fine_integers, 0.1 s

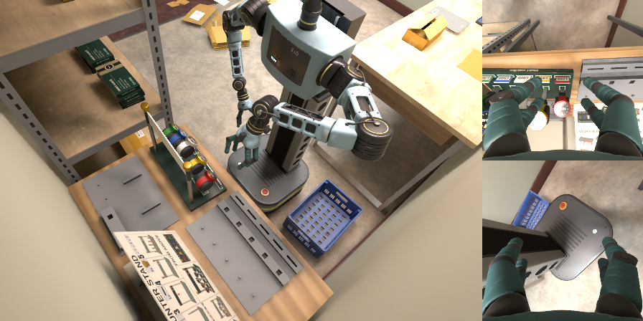R 63 -168 562, 6 61 -79, 63 -64 -45, 112, tips 19 -66 131, 19 66 131, -19 66 131, -19 -66 131. L 456 164 992, 38 -2 -93, 5 100 0, 59, tips 19 38 131, 19 -38 131, -19 -38 131, -19 38 131. Base. Camera 860 562 1880, -39 -36 -85, -78 62 9
6276,-16776,56206,-23822,-8132,-3507,11170,1857,-6598,13110,1857,6592,13112,-1857,6589,13114,-1857,-6588,13114,45574,16434,99154,632,27529,-150,5902,1893,3751,13096,1857,-3771,13110,-1857,-3771,13121,-1857,3775,13060,0,0,0

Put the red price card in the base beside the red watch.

done
